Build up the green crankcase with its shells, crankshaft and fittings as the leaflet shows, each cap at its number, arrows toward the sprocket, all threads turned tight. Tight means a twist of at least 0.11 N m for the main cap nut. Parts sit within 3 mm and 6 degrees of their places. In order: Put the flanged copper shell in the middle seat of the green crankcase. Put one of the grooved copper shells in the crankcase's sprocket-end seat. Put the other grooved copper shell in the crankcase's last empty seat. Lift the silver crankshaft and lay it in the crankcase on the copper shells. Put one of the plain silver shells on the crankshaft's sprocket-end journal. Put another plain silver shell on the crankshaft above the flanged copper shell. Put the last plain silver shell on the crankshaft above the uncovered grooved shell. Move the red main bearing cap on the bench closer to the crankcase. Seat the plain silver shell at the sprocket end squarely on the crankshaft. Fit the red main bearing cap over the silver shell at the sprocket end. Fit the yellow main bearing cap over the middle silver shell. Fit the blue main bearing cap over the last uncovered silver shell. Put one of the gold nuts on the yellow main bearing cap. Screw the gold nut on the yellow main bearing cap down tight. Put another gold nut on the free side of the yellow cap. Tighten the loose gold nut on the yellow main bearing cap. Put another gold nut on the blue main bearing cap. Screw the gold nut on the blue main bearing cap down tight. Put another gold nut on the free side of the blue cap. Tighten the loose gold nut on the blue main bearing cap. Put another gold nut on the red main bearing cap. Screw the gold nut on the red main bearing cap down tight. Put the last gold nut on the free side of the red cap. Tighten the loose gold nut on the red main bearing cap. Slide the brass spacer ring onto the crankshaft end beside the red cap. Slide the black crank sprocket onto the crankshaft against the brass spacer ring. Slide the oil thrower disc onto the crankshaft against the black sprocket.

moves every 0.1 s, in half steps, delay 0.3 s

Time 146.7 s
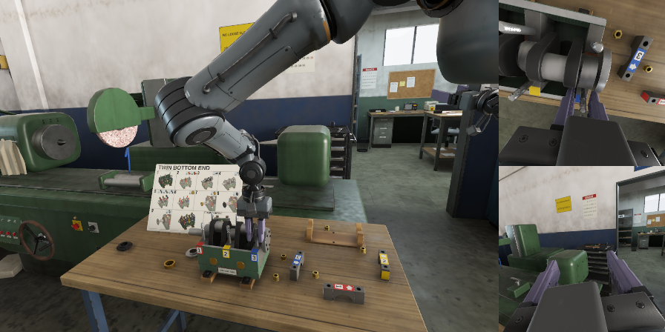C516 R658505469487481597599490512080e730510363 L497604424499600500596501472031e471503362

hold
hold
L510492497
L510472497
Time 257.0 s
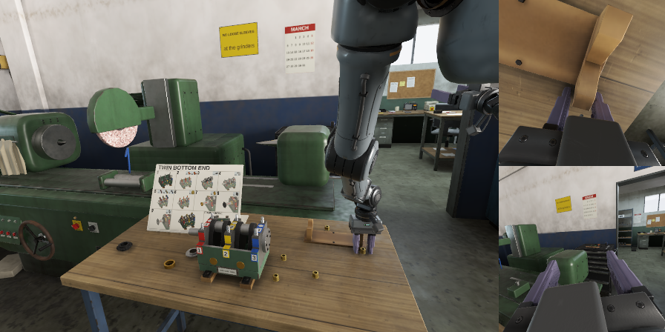C516 R658505469487481597599490512080e730509363 L591637449500600500599500483037e551533387

hold
hold
L500498498
L500480498
L502460500
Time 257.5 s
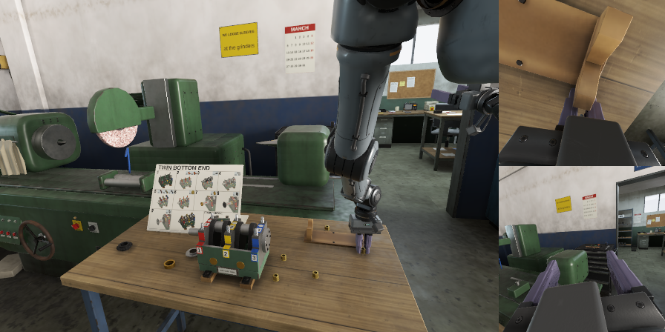C516 R658505469487481597599490512080e730509363 L591637449500600500599500483016e551533387

L500448500
L500440502
L498444500
L492450499498496500500
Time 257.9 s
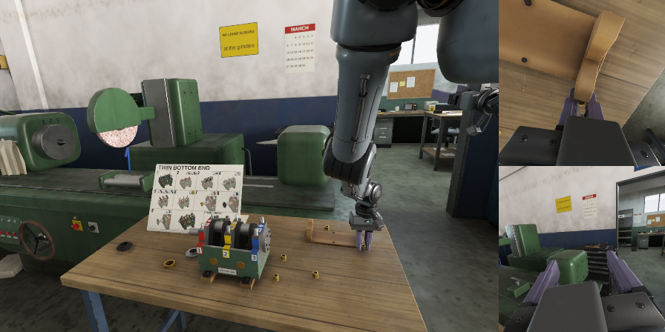C516 R658505469486481597599490512080e730509363 L592633449500600500599500483016e548534384

L466454496498484500500
L439458490500470500500
L417462485500460500500
L409462484500454502500
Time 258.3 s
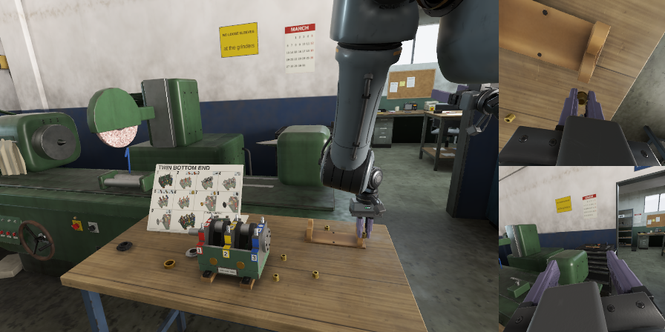C516 R658505469486481597599490512080e730509363 L591620449500600500599500484016e546537378

L405464486500452502500
L403468485500452502500
L401470483500452502500
L401470483500452502500
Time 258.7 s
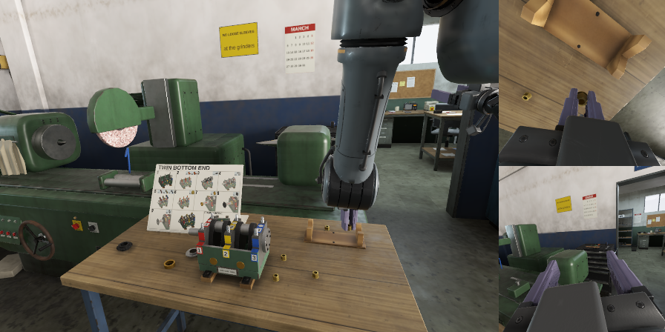C516 R658505469486481597599490512080e730509363 L574611446500600500599500513016e542541365

L403472485500452500500
L403472485500452500500
L401472483500452502500
L403472485500452502500
